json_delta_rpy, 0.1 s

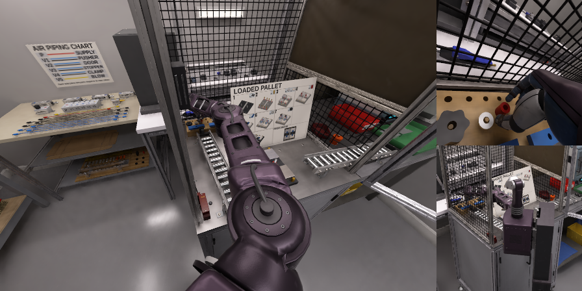R 530 -643 56, 15 -9 -99, 12 -99 11, 15, tips 13 20 104, 12 58 105, 6 36 62, -8 34 55, -18 33 50. Base. Head -60 43. Camera 93 -76 516, 36 -63 -68, -87 -50 0

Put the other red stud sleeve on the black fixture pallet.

{"arm": {"position": {"x": -0.2, "y": 0.3, "z": -0.5}}}
